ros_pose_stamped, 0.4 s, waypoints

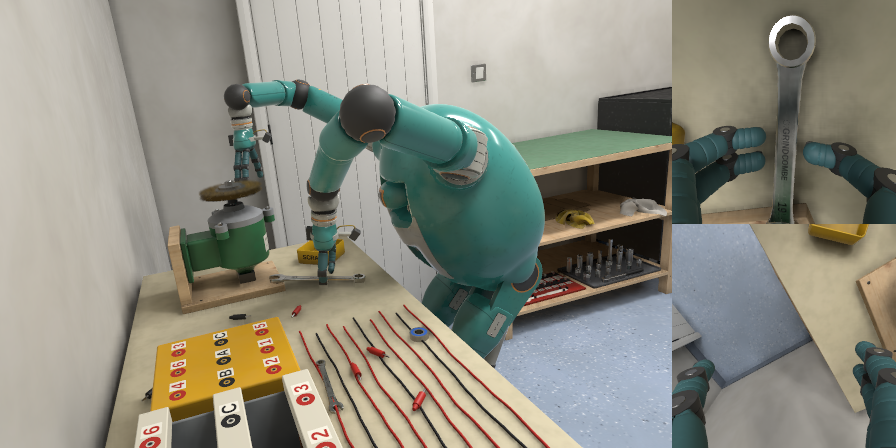R 486 -265 1015, 0 -1 -100, 47 88 -1, 126, tips 0 -75 146, 12 74 147, -12 74 147. L 388 103 815, 6 -15 -99, 39 91 -11, 30, tips 0 25 129, 12 -23 131, -12 -23 131. Base. Camera 631 1170 1282, -25 -92 -29, -95 29 -12
right_pose: {position: {x: 0.4860, y: -0.2653, z: 1.0146}, orientation: {x: -0.242, y: -0.970, z: 0.007, w: 0.001}}
right_gripper: {position: 0.1261}
right_thumb: {thumb_x: 0.0000, thumb_y: -0.0749, thumb_z: 0.1456}
right_index: {index_x: 0.0115, index_y: 0.0737, index_z: 0.1467}
right_middle: {middle_x: -0.0115, middle_y: 0.0737, middle_z: 0.1467}
left_pose: {position: {x: 0.3877, y: 0.1027, z: 0.8152}, orientation: {x: 0.195, y: 0.977, z: -0.066, w: 0.045}}
left_gripper: {position: 0.0304}
left_thumb: {thumb_x: 0.0000, thumb_y: 0.0246, thumb_z: 0.1294}
left_index: {index_x: 0.0115, index_y: -0.0228, index_z: 0.1309}
left_middle: {middle_x: -0.0115, middle_y: -0.0230, middle_z: 0.1309}
base: {forward: 0.0000, left: 0.0000, turn_left: 0.000}

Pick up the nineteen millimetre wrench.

right_index: {index_x: 0.0115, index_y: 0.0736, index_z: 0.1468}
right_middle: {middle_x: -0.0115, middle_y: 0.0736, middle_z: 0.1468}
left_pose: {position: {x: 0.3963, y: 0.0987, z: 0.8066}, orientation: {x: 0.191, y: 0.981, z: -0.014, w: 0.040}}
left_gripper: {position: 0.0300}
left_thumb: {thumb_x: 0.0000, thumb_y: 0.0240, thumb_z: 0.1294}
left_index: {index_x: 0.0115, index_y: -0.0232, index_z: 0.1308}
left_middle: {middle_x: -0.0115, middle_y: -0.0229, middle_z: 0.1308}
